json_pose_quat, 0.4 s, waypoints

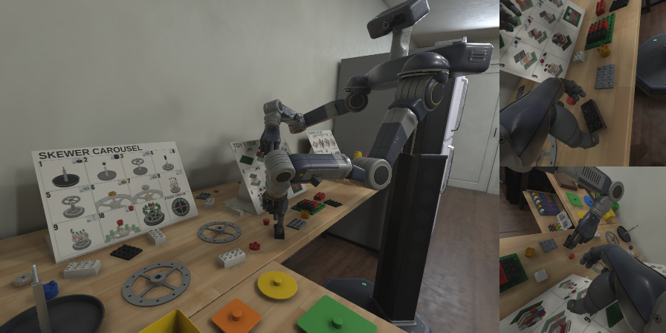R 503 41 196, -1 0 -100, 17 99 0, 71, tips 15 4 124, 23 89 125, 6 90 125, -10 40 66, -22 39 60. L 510 268 41, 0 0 -100, 11 99 0, 74, tips 15 -2 124, 24 -91 125, 6 -92 125, -10 -40 66, -21 -39 60. Base. Camera 634 961 373, -4 -98 -21, -100 3 2
{"right": {"position": [0.503, 0.041, 0.196], "rotation": [0.003, -0.085, -0.996, 0.001], "gripper": 0.071, "thumb": [0.015, 0.004, 0.124], "index": [0.023, 0.089, 0.125], "middle": [0.006, 0.090, 0.125], "ring": [-0.010, 0.040, 0.066], "little": [-0.022, 0.039, 0.060]}, "left": {"position": [0.510, 0.268, 0.041], "rotation": [0.001, 0.055, 0.999, -0.002], "gripper": 0.074, "thumb": [0.015, -0.002, 0.124], "index": [0.024, -0.091, 0.125], "middle": [0.006, -0.092, 0.125], "ring": [-0.010, -0.040, 0.066], "little": [-0.021, -0.039, 0.060]}, "base": [0.000, 0.000, 0.000]}

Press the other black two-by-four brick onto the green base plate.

{"right": {"position": [0.503, 0.040, 0.196], "little": [-0.021, 0.039, 0.060]}, "left": {"position": [0.510, 0.267, 0.021], "rotation": [0.002, 0.055, 0.999, 0.002], "index": [0.024, -0.091, 0.126]}}
